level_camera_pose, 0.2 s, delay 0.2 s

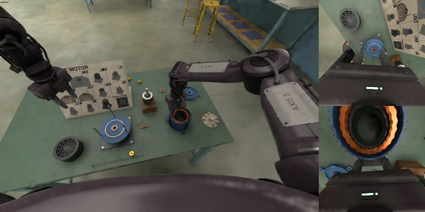R 93 640 430, 0 100 0, -93 0 -36, 52. L -359 398 301, 0 100 0, 31 0 95, 45. Base. Camera 1480, 0 82 57, 100 0 0
R523660357500600500407500464052 L410599325500600500531500595045 B500500500

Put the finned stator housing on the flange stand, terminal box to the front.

R516660354500600500423500437042 L410600325
